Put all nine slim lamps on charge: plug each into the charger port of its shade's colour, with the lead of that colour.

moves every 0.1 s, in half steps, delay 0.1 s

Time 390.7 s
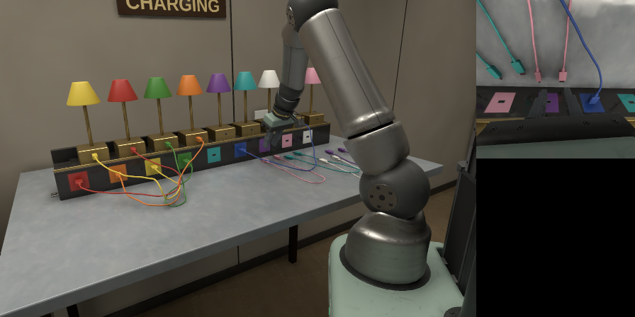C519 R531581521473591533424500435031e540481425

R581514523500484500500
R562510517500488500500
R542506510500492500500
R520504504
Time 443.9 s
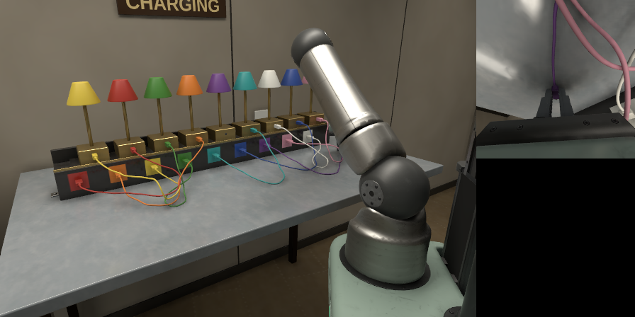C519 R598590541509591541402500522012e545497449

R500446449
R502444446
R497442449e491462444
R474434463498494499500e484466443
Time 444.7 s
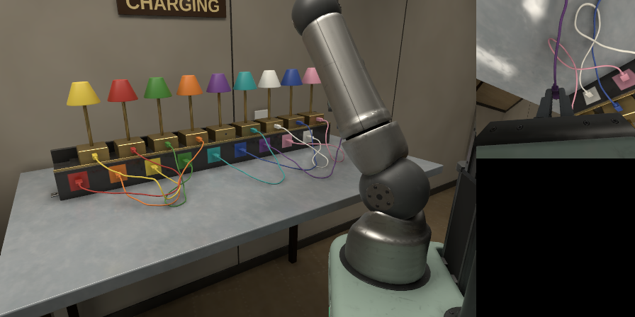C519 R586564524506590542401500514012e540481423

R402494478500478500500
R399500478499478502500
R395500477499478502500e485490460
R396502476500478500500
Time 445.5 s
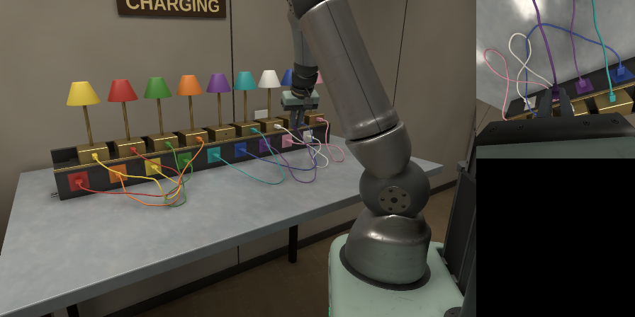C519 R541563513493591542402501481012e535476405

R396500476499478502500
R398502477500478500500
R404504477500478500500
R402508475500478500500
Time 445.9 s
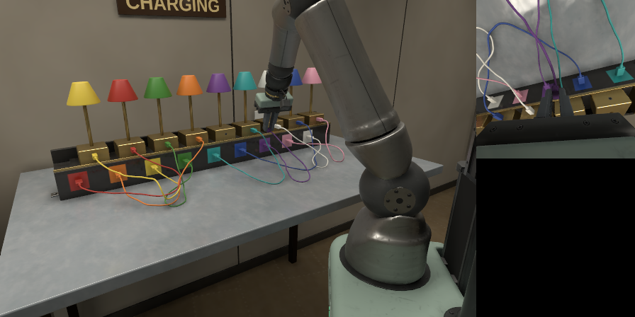C519 R518563508486591539406500465012e531477400

R401510477500480500500
R414510480502484501500e473512492
R432508486500486503500
R453508499499490502500
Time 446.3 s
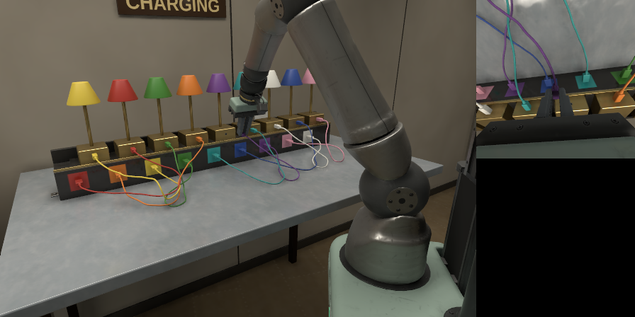C519 R498565503480591537412500452012e526479399

R468510512
R485506511500500500500
hold
hold
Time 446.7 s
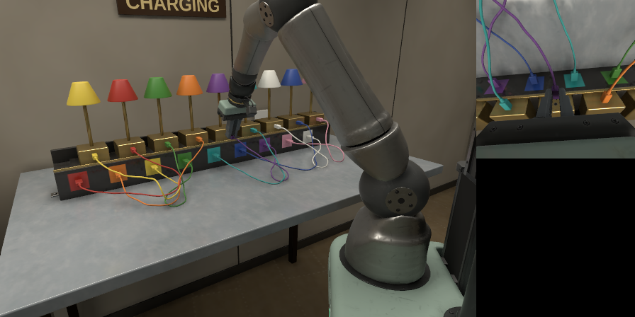C519 R492567505479591536414500450012e523481401

hold
R496500510
R494498519
R493500520
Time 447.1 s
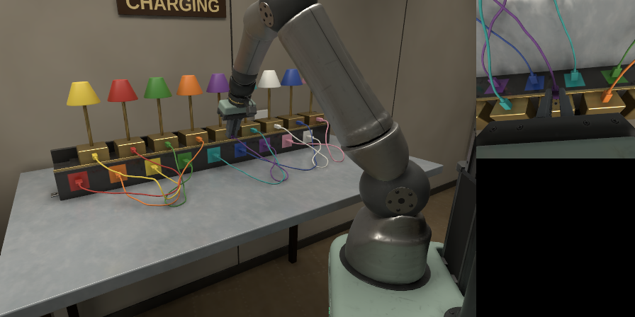C519 R492566505479591536414500450012e522481401

R493500517
R492500515
R492500515
R491500516
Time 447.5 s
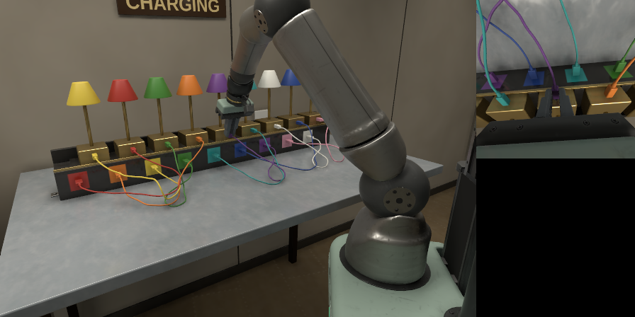C519 R490566509479591536414500450012e520484405

R491500516
R492500515
hold
hold
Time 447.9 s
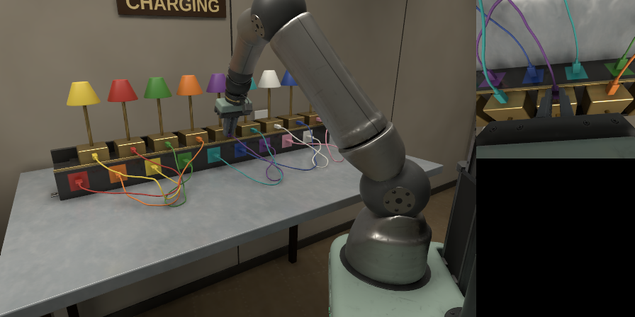C519 R490566511479591535414500450012e519485406

R498500506
R499500502504500501514
hold
hold
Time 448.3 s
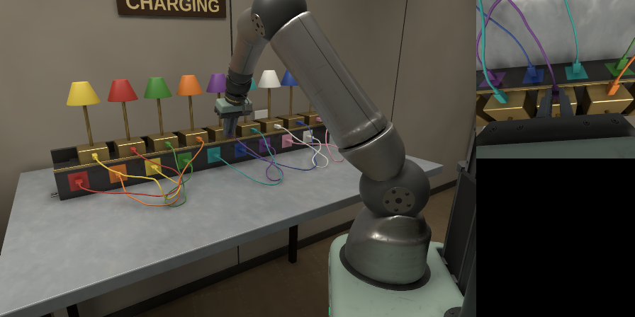C519 R490566511479591536414500450012e519484406

hold
R500500500
hold
R501498498
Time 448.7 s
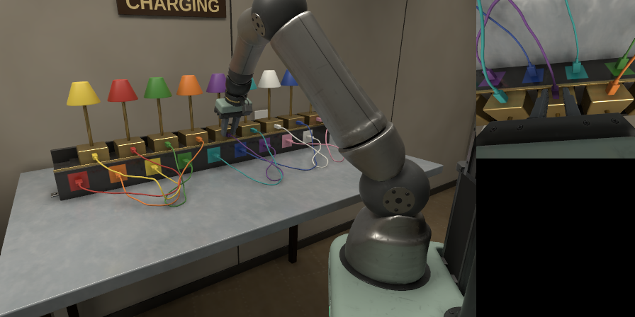C519 R490566511479591536414500450026e520484405

R505482491
R513466479500500500524
R525460456
R537464437
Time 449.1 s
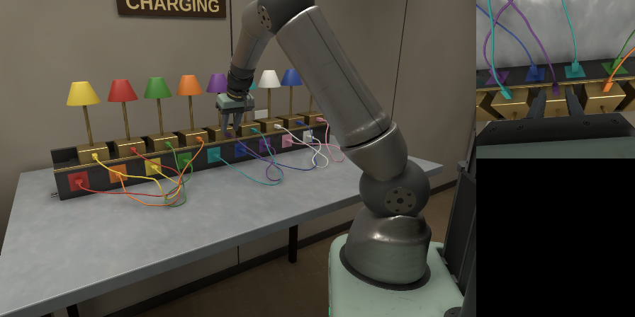C519 R492561507479591537414500450048e522482403

R542466428e564460436
R542472428e570464439
R534480440e568470456
R525484456e565476474
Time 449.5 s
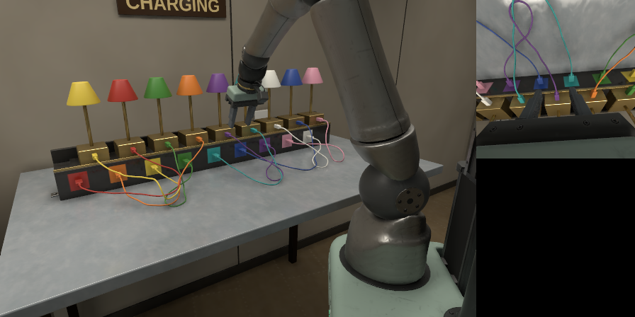C519 R501554492478590537414500449050e536473390

R520488465e561482482
R520486465e548488476
R522488463e523494462
R521488460e494502447
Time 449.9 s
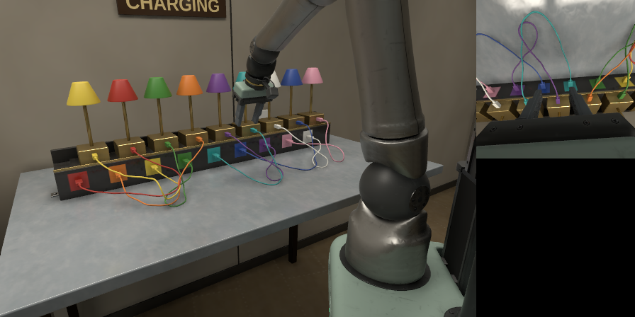C519 R506551484479591537414500450050e550468384

R523484459e474510435
R521484460e470514434
R520486465e477514445
R515488473e489510461
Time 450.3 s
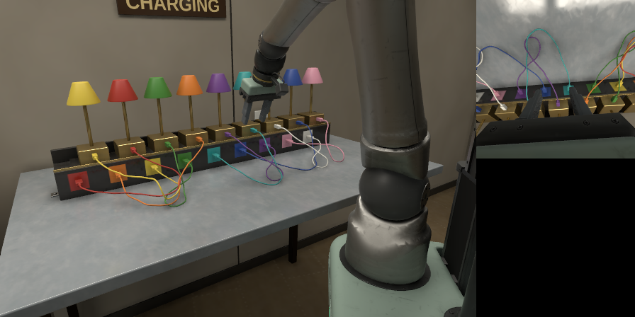C519 R511548474479591537414500450050e545471368

R509494487
hold
R500500500
hold
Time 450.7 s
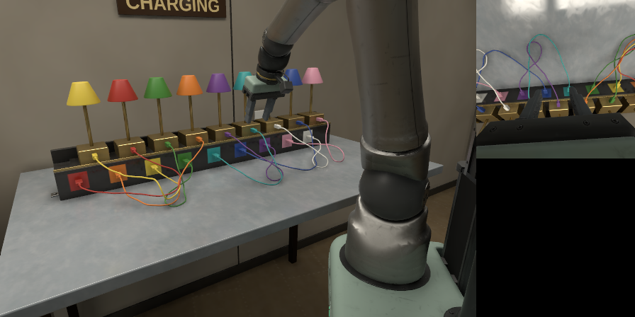C519 R512547472479591537414500450050e545471365

hold
hold
hold
hold
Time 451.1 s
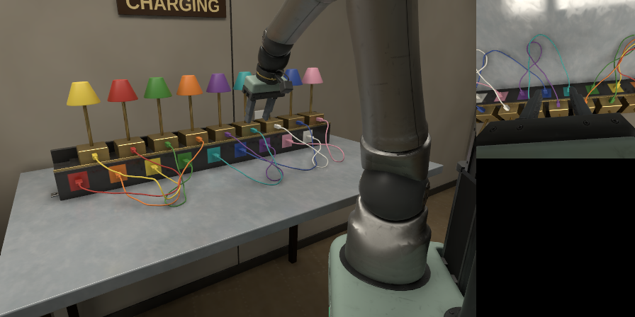C519 R512547472479591536414500450050e545471365

hold
hold
hold
hold
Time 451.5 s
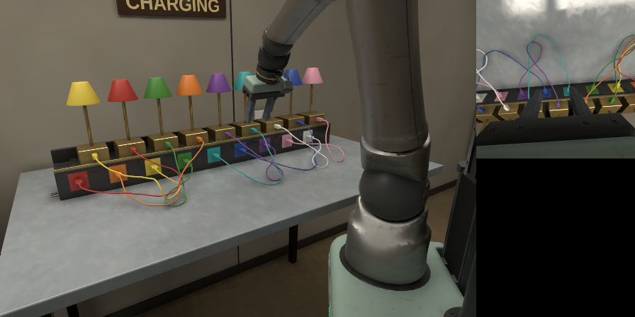C519 R512547472479591536414500450050e545471365

done
